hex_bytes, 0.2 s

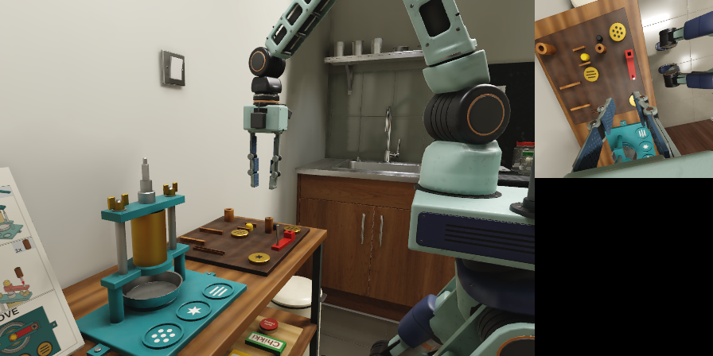R -7 140 804, -2 100 1, 91 2 -42, 38. Base. Camera 339, 0 17 99, 100 -1 0

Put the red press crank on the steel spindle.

9EE8DD91E7F7807878B8E800800800
